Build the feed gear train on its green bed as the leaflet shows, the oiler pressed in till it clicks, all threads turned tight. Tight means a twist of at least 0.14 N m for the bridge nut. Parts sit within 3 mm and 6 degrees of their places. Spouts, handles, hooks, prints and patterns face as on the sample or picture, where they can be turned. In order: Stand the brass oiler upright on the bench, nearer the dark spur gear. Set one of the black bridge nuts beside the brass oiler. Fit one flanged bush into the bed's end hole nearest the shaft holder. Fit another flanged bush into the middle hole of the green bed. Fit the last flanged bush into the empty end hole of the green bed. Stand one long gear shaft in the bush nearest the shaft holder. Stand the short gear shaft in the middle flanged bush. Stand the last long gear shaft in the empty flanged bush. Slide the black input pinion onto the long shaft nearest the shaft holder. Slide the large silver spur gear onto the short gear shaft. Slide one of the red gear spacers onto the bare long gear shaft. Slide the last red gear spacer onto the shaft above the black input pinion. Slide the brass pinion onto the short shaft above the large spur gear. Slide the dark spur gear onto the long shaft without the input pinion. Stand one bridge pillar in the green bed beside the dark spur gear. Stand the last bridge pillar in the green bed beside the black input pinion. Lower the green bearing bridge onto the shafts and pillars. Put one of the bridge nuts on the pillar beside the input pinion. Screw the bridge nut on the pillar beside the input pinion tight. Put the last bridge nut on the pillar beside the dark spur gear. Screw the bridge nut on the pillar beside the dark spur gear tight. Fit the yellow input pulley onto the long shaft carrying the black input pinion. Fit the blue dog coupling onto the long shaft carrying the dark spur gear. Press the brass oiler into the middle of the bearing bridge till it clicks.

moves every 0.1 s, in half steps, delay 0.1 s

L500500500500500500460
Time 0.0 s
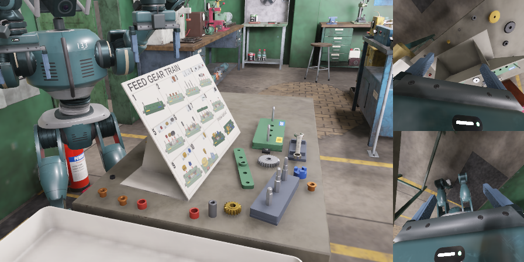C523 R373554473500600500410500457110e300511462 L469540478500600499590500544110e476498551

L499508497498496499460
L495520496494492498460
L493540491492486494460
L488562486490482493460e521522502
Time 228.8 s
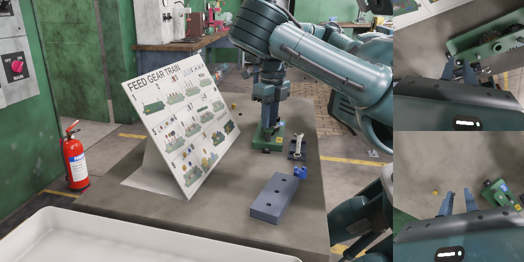C523 R557578542500600501564500423026e627537565 L550589465500600500565500576022e527512397

L500500500499380502500
L500500500499382502500e529460508
L500500500500382500500
L500498500500388500500
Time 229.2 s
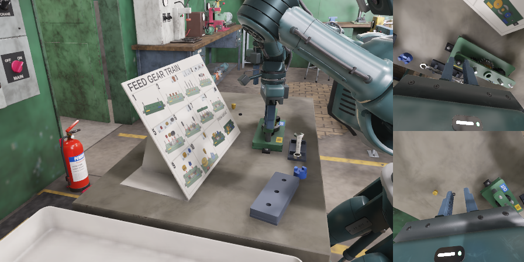C523 R557578542500600500564500423026e627537565 L550589465499600500484500599022e533504398

L500498500500428500500
L500500500500472500500
hold
hold
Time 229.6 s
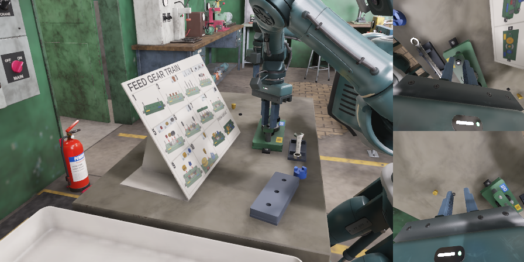C523 R557578542500600500564500423026e627537565 L550588465500600500444500583022e535502399

L500500500500506500478
L500500500500516500500
L500500500500554500500
L500500500500594500500
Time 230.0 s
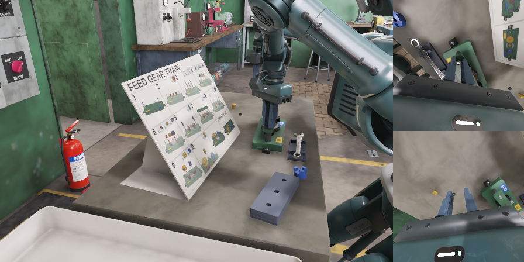C523 R557578542500600500564500423026e627537565 L550588465499600500452500588012e534503399

L500500500501616498500
L500500500501620498500
L500500500500620500500
L501500498500618500500e481530494
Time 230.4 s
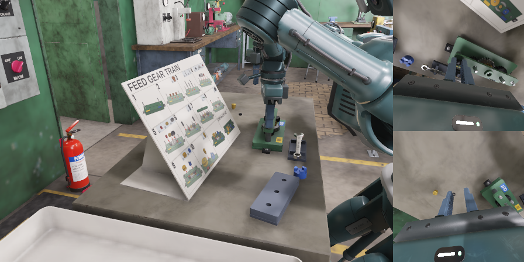C523 R557578542500600500564500423026e627537565 L550589465499600500532500595012e528511397

L501500498500618500500
L501500498500620500500
L501500498501620498500
L501500498498620499500
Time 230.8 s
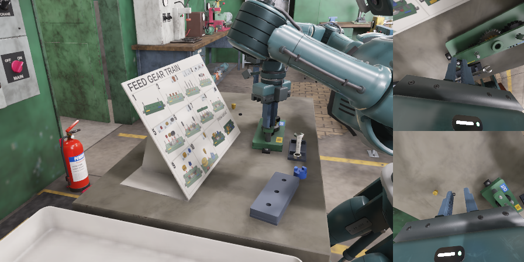C523 R557578542500600500564500423026e627537565 L550589465499600501593501537012e524518396

L501500498498620499500e489524500
L499500497500620500500
L499500497500620500500
L499500497500620500500
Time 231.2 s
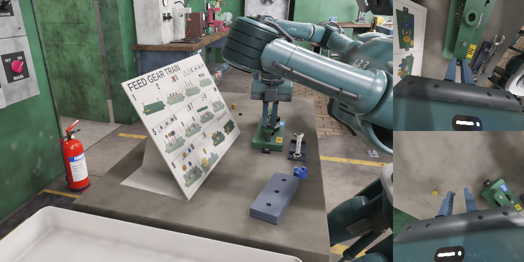C523 R557578542500600500564500423026e627537565 L550589465500600501588501453012e522524396

L499500497500620500500
L499500497500620500500
L498500499499620502500e497516503
L498500499499620502500
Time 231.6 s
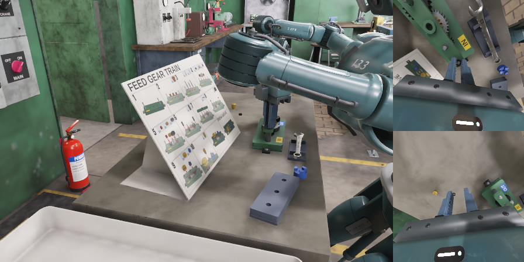C523 R557578542500600500564500423026e627537565 L551589465500600501521501402012e520529396

L498500499500620500500
L498500499500618500500
L498500499500618500500
L498500499500620500500
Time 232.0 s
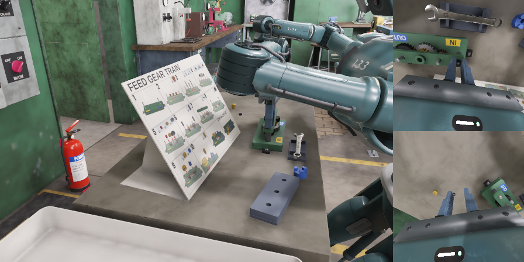C523 R557578542500600500564500423026e627537565 L550589465500600500440500420012e519534396

L497500501500620500500e497514501
L497500501500612500500
L499500502500572500500
L499500502500528500500
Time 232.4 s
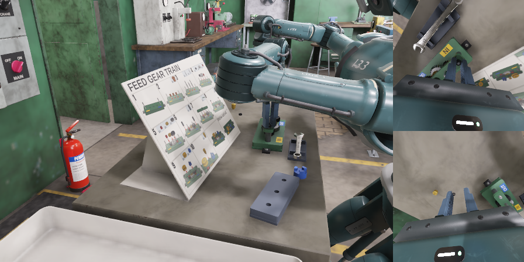C523 R557578542500600500564500423026e627537565 L550589465500600500401500489012e519537397

hold
hold
L499500502500496500510
L499500502500484500500
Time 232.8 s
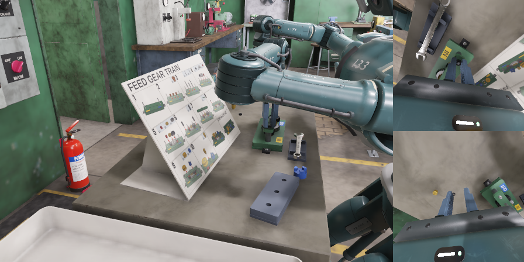C523 R557578542500600501564500423026e627537565 L550589465500600500400500494012e519537397

L500500500500446500500
L500500500500406500500
L500500500500384500500e503478497
L500500500500380500500
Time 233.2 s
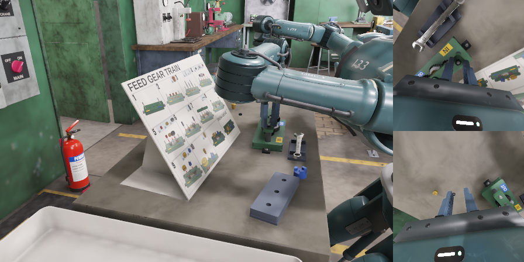C523 R557578542500600500564500423026e627537565 L550589465500600500414500450022e519534397

L500500500500380500500
L500500500500380500500
L500500500500380500500
L502500501500380500500e506474501
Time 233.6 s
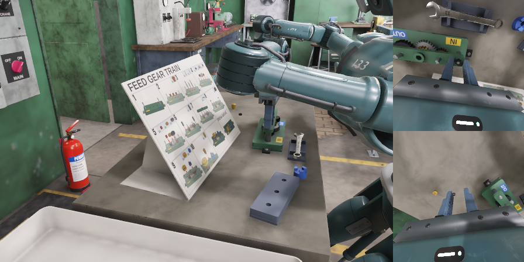C523 R557578542500600500564500423026e627537565 L550589465500600500483500401022e520531396

L500500500500380500500
L500500500500382500500
L501500498500382500500
L500500500499380502500
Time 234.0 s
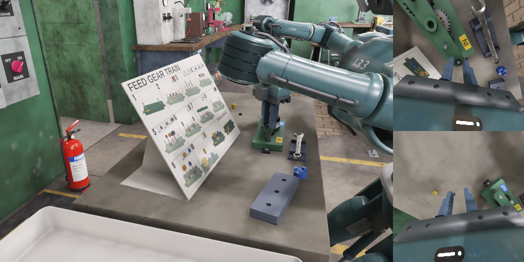C523 R557578542500600501564500423026e627537565 L550589465500600500564500423022e521526396

L500498500500380500500e513468501
L500500500500380500500
L500500500500380500500
L500500500500380500500
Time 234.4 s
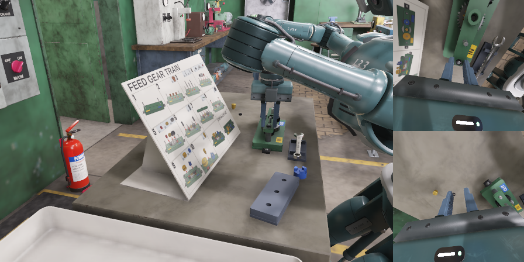C523 R557578542500600500564500423026e627537565 L550589465500600500599500488022e523521396

L500500500500380500500
L500500500500382500500
L500500500499380502500e520462504
L500500500499380502500
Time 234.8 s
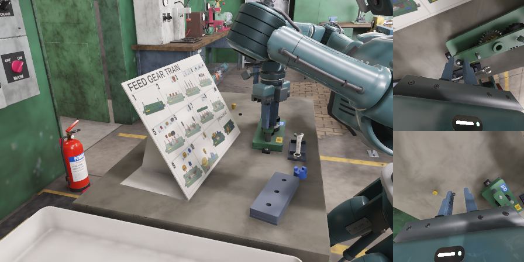C523 R557578542500600500564500423026e627537565 L550589465500600500566500575022e527513397

L500500500500382500500
L500500500500382500500
L500500500500380500500
L500498500500388500500
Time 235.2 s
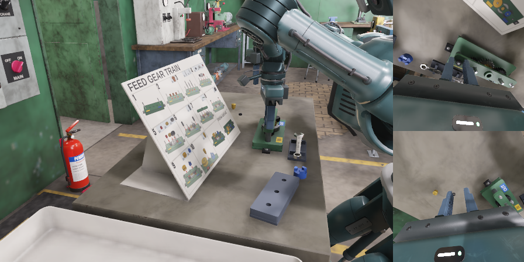C523 R557578542500600501564500423026e627537565 L550589465500600500485500599022e532506398

L500498500500428500500
L500500500500472500500
hold
hold
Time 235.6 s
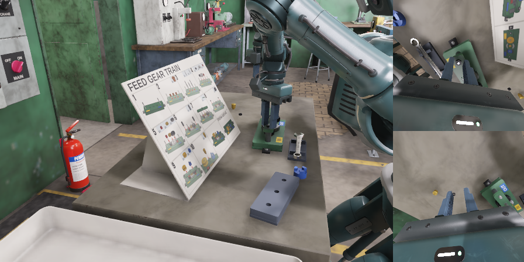C523 R557578542500600500564500423026e627537565 L550589465500600500445500583022e534503399

L500500500500504500478
L500500500500516500500
L500500500500554500500
L500500500500594500500
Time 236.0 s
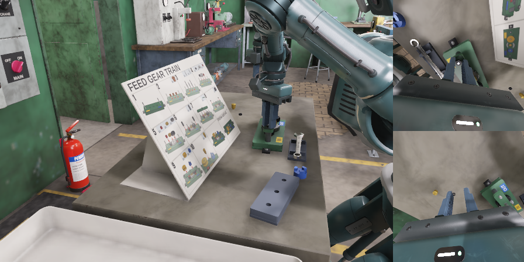C523 R557578542500600500564500423026e627537565 L550589465500600500453500588013e532505398

L500500500500616500500e477532492
L500500500500620500500
L500500500500620500500
L500500500501620498500
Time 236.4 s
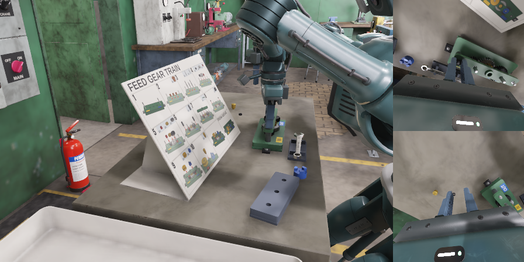C523 R557578542500600500564500423026e627537565 L550589465499600500522500598012e529510398

L500500500501620498500
L501500498500620500500
L501500498500620500500e486526496
L501500498501620498500
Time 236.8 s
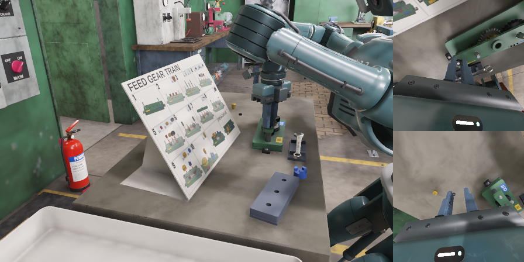C523 R557578542500600500564500423026e627537565 L550589465499600500593501536012e524519397

L501500498501620498500
L499500497500620500500
L499500497498620499500
L499500497498620499500e493522501
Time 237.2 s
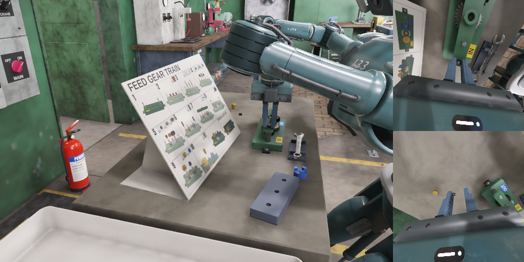C523 R557578542500600500564500423026e627537565 L550589465500600501588501452012e521525396

L498500499500620500500
L498500499500620500500
L498500499500620500500
L498500499500620500500
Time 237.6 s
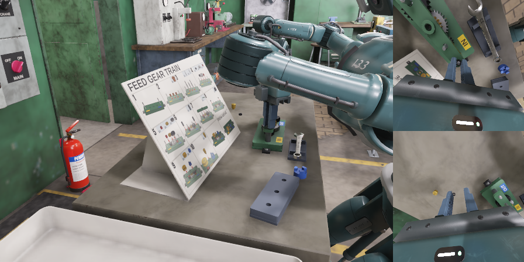C523 R557578542500600500564500423026e627537565 L550589465500600500520500402012e520530396

L498500499500620500500e497514501
L498500499500620500500
L498500499500620500500
L498500499500620500500
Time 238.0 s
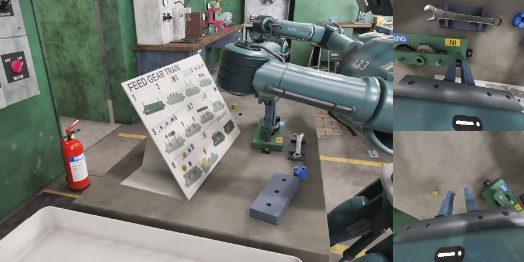C523 R557578542500600500564500423026e627537565 L550589465500600500438500422012e519534397

L498500499500620500500
L500500500500612500500
L500500500500572500500
hold
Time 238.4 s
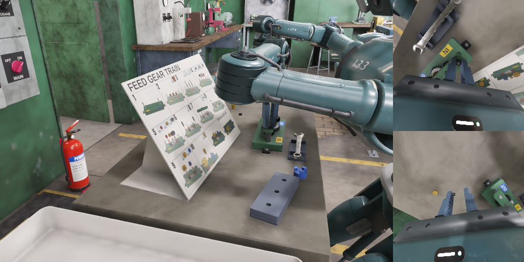C523 R557578542500600500564500423026e627537565 L550589465500600500400500491012e519538397

L500500500500504500500
hold
L500500500500500500510
L500500500500496500500
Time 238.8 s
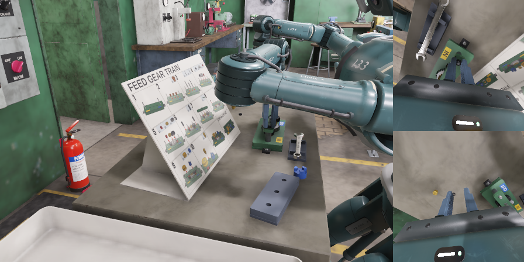C523 R557578542500600500564500423026e627537565 L550589465500600500400500496016e519538397

L500500500500486500500
L500500500500446500500e503484499
L500500500500406500500
L499498502500384500500
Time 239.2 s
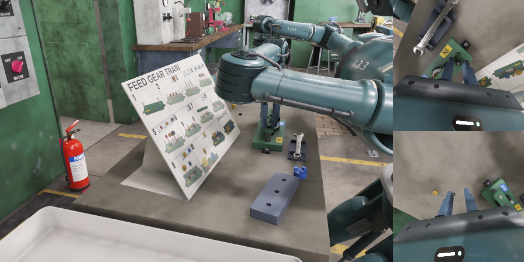C523 R557578542500600500564500423026e627537565 L550589465500600500408500461022e519535397

L500500500500380500500
L500500500500380500500
L500500500500380500500
L500500500500380500500e505476498
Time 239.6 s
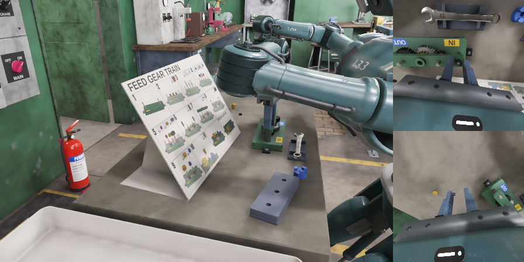C523 R557578542500600500564500423026e627537565 L550589465500600500470500404022e520532397

L500500500500380500500
L500500500500382500500
L500500500500382500500
L500500500500380500500
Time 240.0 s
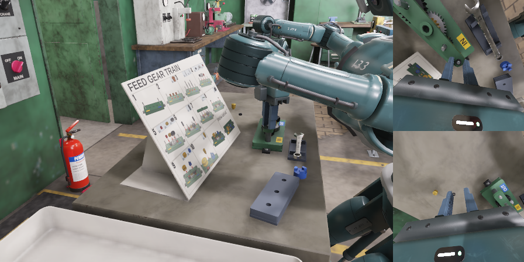C523 R557578542500600500564500423026e627537565 L550589465500600500553500415022e521527396

L500500500500380500500
L500500500500380500500e511468500
L500500500500380500500
L500500500499380502500
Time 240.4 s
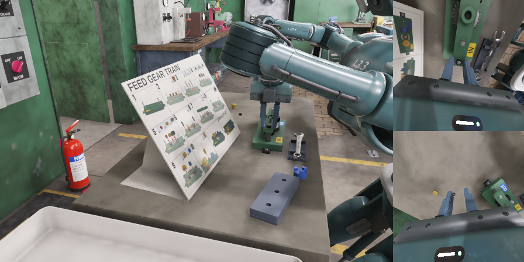C523 R557578542500600501564500423026e627537565 L550589465500600500599500486022e523521396

L500500500499382502500
L500498500500380500500
L500500500500380500500
L500500500500380500500
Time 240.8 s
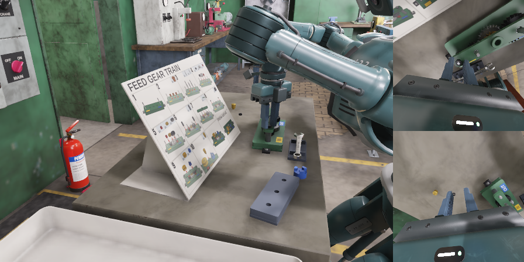C523 R557578542500600500564500423026e627537565 L550589465500600500575500567022e525516397

L500500500500380500500e520462504
L501500498500380500500
L500500500499382502500
L500500500499382502500
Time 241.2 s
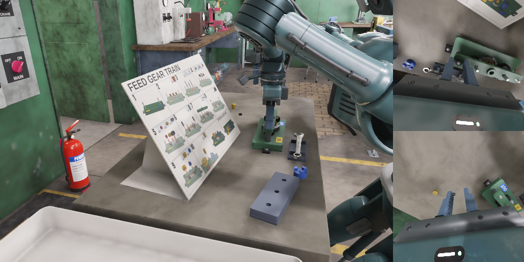C523 R557578542500600501564500423026e627537565 L550589465500600500498500600022e530508398

L500498500500388500500
L500500500500428500500
L498500499500472500500
hold
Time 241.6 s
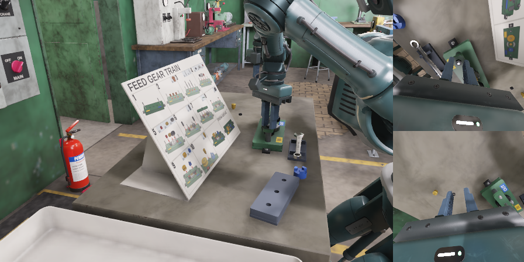C523 R557578542500600500564500423026e627537565 L550589465499600500447500585022e533504399

hold
L502500501500504500478
L502500501500516500500
L500500500500554500500
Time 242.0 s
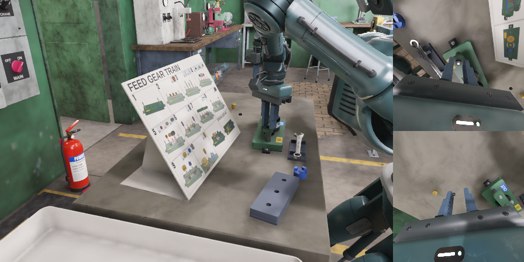C523 R557578542500600500564500423026e627537565 L550589465499600500451500587014e533504399

L500500500500594500500
L500500500500614500500
L500500500500620500500
L500500500500620500500
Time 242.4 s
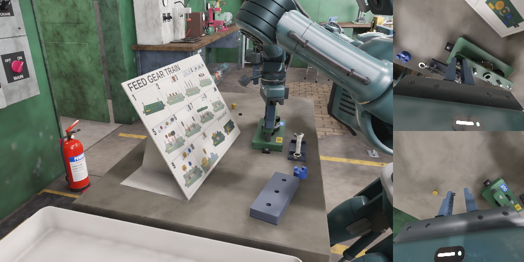C523 R557578542500600500564500423026e627537565 L550589465499600500524500597012e528511397

L500500500501620498500
L500500500501620498500e486528496
L500500500500620500500
L500500500500620500500
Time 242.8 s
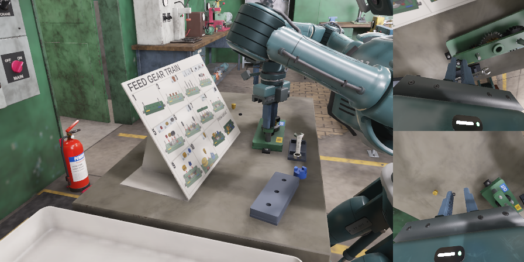C523 R557578542500600500564500423026e627537565 L550589465499600500589501545012e524518397

L501500498500620500500
L501500498500620500500
L499500497500620500500
L498500499500620500500
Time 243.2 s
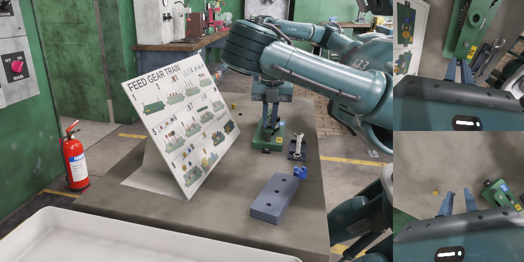C523 R557578542500600500564500423026e627537565 L550589465499600500592501460012e522524396

L498500499500620500500e495520502
L498500499500620500500
L498500499500618500500
L498500499500618500500
